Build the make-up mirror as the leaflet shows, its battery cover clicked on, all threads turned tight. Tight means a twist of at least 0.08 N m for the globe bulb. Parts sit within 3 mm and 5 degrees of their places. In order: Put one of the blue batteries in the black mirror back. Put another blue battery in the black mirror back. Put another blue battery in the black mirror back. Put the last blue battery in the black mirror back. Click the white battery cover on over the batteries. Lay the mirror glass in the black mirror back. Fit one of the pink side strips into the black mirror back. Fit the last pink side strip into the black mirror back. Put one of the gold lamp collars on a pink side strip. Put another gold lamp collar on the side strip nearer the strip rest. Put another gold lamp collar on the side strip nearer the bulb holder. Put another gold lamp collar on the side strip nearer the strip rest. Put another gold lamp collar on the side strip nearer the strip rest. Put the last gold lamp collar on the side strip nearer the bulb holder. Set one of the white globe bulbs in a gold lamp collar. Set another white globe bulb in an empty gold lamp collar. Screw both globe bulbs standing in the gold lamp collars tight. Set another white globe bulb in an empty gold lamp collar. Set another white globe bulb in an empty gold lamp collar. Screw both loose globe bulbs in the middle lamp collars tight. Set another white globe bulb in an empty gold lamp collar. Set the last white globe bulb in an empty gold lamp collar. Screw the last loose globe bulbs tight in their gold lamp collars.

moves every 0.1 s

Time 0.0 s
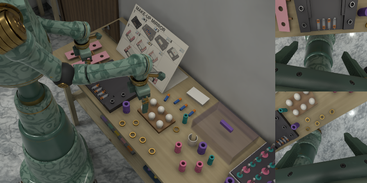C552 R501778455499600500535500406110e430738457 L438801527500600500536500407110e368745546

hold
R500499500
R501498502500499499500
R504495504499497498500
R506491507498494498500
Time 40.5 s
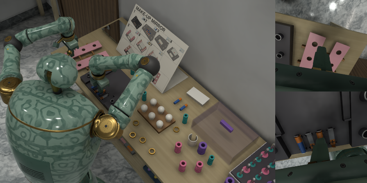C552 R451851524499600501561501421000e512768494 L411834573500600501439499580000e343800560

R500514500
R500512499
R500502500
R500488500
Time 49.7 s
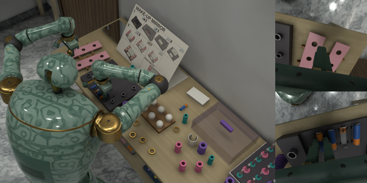C552 R456853518501600501439499580013e523798492 L411834573500600500439500580000e343800560

R500481499
R499480499499500501500
R497482498497500503500
R495483497495500505500
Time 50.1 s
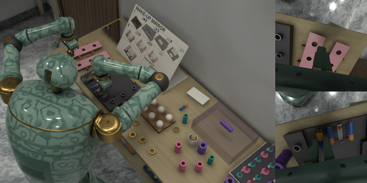C552 R455845518498600499439499580013e523793492 L411834573500600500439500580000e343800560

R494484495494500506500
R496489496
R499495498499500502500
hold
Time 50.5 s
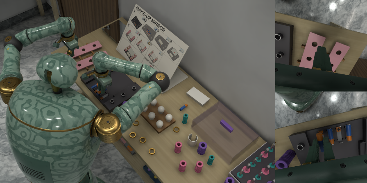C552 R454841517493600495439500580013e524791491 L411834573500600500439500580000e343800560

hold
R502513501e501515500
R503525503
R503525502
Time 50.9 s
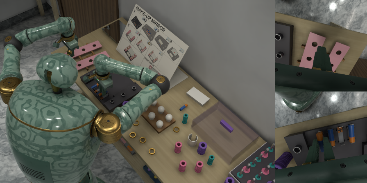C552 R455848518493600494439500579013e524796491 L411834573500600500439500580000e343800560

R501516501
R500508499
hold
R502500501
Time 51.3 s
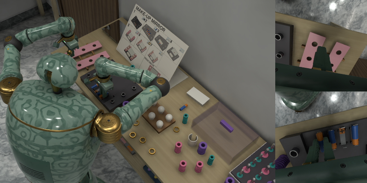C552 R455851518493600495439500580013e525800491 L411834573500600500439499580000e343800560

R503499503
R503499502
R501500500501499499500
R501502500504500495500
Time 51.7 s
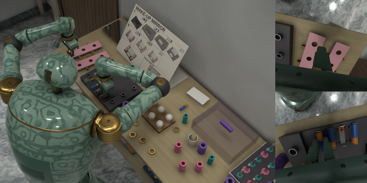C552 R456851518494600496439500579013e525800490 L411834573500600500439499580000e343800560

R500504500507500491500
R500506500505500493500
R500506500
R500508499
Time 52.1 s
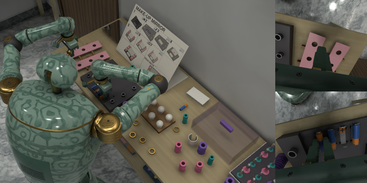C552 R456853519501600501439500579013e523798493 L411834573500600501439499580000e343800560

R500508499500500500500
hold
R500505500
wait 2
R500499500
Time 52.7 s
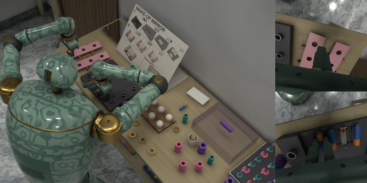C552 R456853518501600501439500579013e523799493 L411834573500600501439499580000e343800560

R500493499
R500487499
R500482499
R498481499499500501500
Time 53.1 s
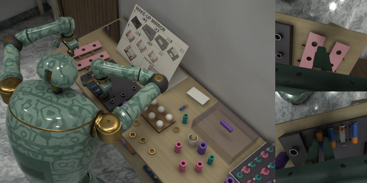C552 R456850518501600501439500579013e523795493 L411834573500600501439499580000e343800560

R497482498497500503500
R496482497495500506500
R495483495495500507500
R496489496496500505500
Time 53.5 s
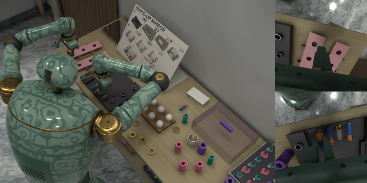C552 R454842517494600496439500579013e524792491 L411834573500600500439500580000e343800560

hold
hold
hold
hold
hold
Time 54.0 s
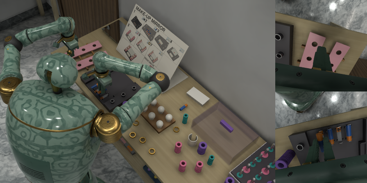C552 R454841517493600494439500579013e524791491 L411834573500600500439499580000e343800560

R502512501501500499500
R504524502
R503524501501501499500
R501516501
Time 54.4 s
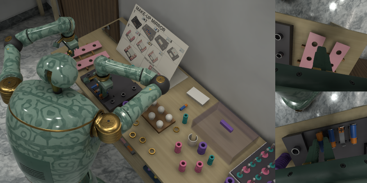C552 R455849518494600495439500580013e524797491 L411834573500600500439500580000e343800560

R500507500501500500500e501511499
hold
R502500501
R503500502
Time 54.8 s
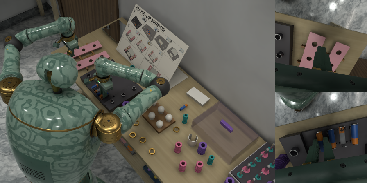C552 R455851518494600496439500580013e524799491 L411834573500600500439500580000e343800560

R503500502
R501500500501500499500
R501502500504500495500
R501504500507500491500
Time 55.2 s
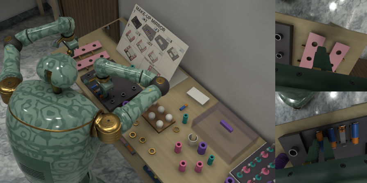C552 R456852518498600499439500579013e524799491 L411834573500600501439499580000e343800560

R500505500505500493500
R500506500502500497500
R500507500
R500508500
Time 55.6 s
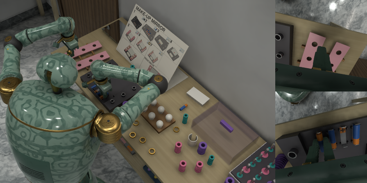C552 R456853518502600502439500580013e522798493 L411834573500600501439499580000e343800560

hold
R500505499
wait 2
R500498499
R500492499
R500486499
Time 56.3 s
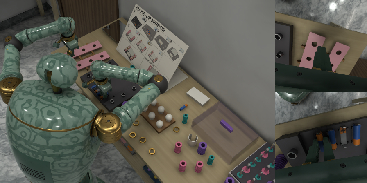C552 R456853518502600502439500580013e522798493 L411834573500600500439500580000e343800560

R500482499
R498482499499500501500
R497483498497500504500
R496483497495500506500
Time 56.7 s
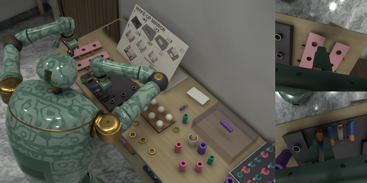C552 R455846518500600501439500580013e523793492 L411834573500600500439500580000e343800560

R495484495494500507500
R496489496
hold
hold
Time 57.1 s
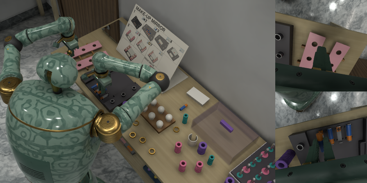C552 R454841517494600495439500580013e524791491 L411834573500600500439500580000e343800560

hold
hold
R502512501
R503524503500499501500
R503525502
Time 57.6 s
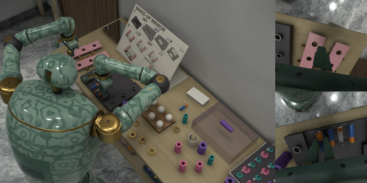C552 R455848518493600495439500579013e524795491 L411834573500600500439500580000e343800560

R501516500
R500507499
hold
R502500501
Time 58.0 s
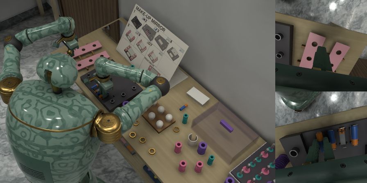C552 R455851518493600495439500579013e524799491 L411834573500600500439499580000e343800560

R503500502
R503499502
R501500501501500499500
R500502500504501495500
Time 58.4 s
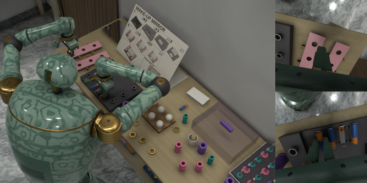C552 R456851518494600496439500579013e525799490 L411834573500600501439499580000e343800560

R500504500507500491500
R500505500506500493500
R500506500
R500507499
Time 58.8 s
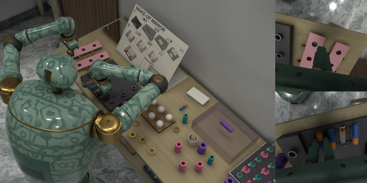C552 R456853519502600503439499579013e523797493 L411834573500600501439499580000e343800560

R500508499
R500507499
hold
R500504500499500500500
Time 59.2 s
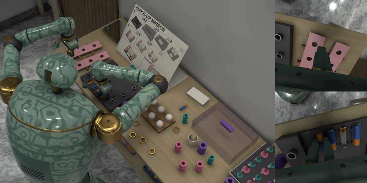C552 R456853518502600503439499579013e523798493 L411834573500600501439499580000e343800560

hold
hold
R500504500500500500510
R500504500500500500507
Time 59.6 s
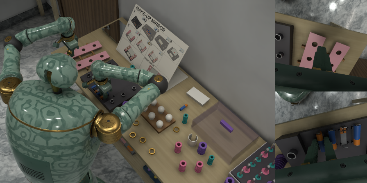C552 R456854518502600502439500579022e523798493 L411834573500600500439499580000e343800560

hold
hold
R499499499
R499489499499500501500e502497499
R499479499498500503500
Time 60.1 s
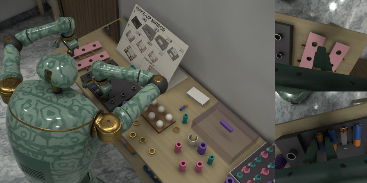C552 R456853518502600501439500579020e523798493 L411834573500600500439500580000e343800560

R500483499
R500493499
hold
R500500500500500500480
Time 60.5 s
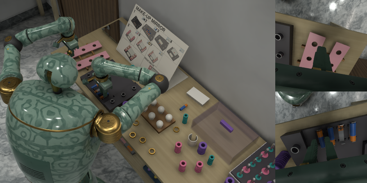C552 R456849518499600500439499579020e523796492 L411834573500600500439500580000e343800560

hold
hold
hold
hold
R500505499
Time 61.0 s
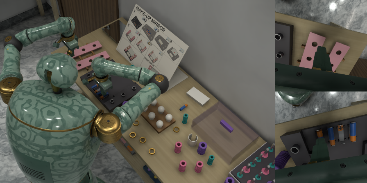C552 R456849518499600500439499579000e523796492 L411834573500600500439500580000e343800560

R500511499
R500514499
R500513500
R500514499
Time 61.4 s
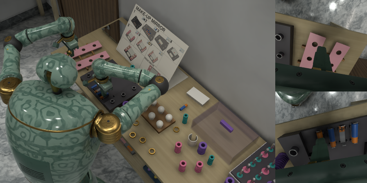C552 R456851518499600501439499579000e523798492 L411834573500600501439499580000e343800560

R500512499
R500501499
R500487499
R501468499
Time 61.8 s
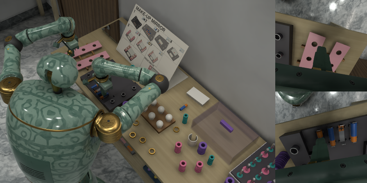C552 R456848518499600500439500579000e523796492 L411834573500600500439500580000e343801560

R505456498500500500510
R521463496500500500508
R539476494500499500500
R552488492500499500505
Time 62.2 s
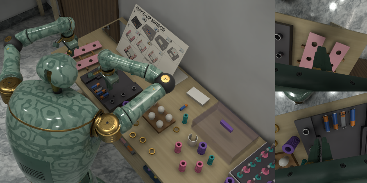C552 R467834517499600501438499579006e529786485 L411834573500600500439500580000e343800560

R555495491499499500511
R555499491499499499500e529511456
R555500491500499499506e524512456
R556501491500499499500e521512455
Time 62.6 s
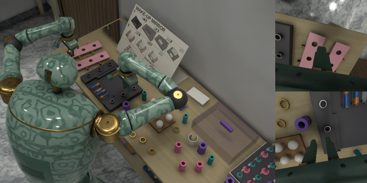C552 R490834513499600500437499578023e541789466 L411834573500600500439500580000e343800560

R556501490500499499503
R556500491
R556500491
R557500491500499499500
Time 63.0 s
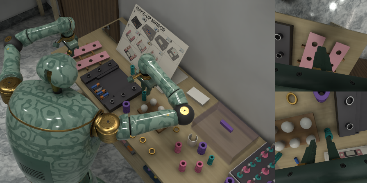C552 R513834509499600500437499578026e547793449 L411834573500600500439500580000e343800560

R556500491
R556500491500499499500
R555500491
R557500491500499499500
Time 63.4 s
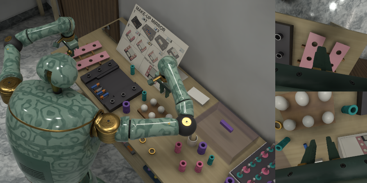C552 R536834506500600500436499577026e548795437 L411834573500600500439500580000e343800560

R556500491
R556500491500499500500
R552500492500499500500
R534500495500499499500
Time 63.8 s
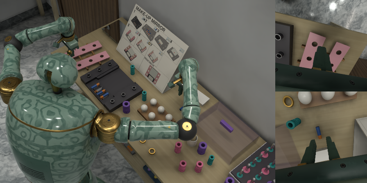C552 R558834502499600500435499576026e548797433 L411834573500600501439499580000e343800560

R513500498
hold
hold
hold
hold
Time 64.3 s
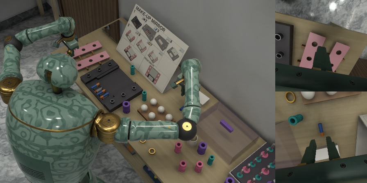C552 R559834502500600500434500575026e548797433 L411834573500600500439499580000e343800560

R499520500500501500500
R499540500500502500500
R500549499
R500544499
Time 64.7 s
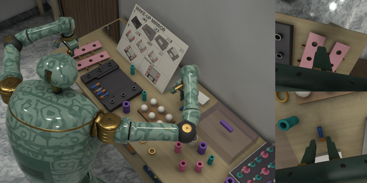C552 R559845502500600500436500576026e548801431 L411834573500600500439499580000e343800560

R500533500
R500520500
R500509500
R499503499
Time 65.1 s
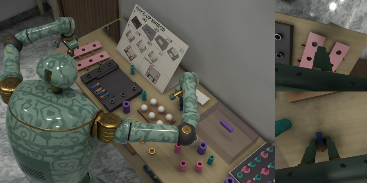C552 R559857502500600500436500577026e548804431 L411834573500600500439499580000e343800560

hold
hold
R500499500500500500474
hold
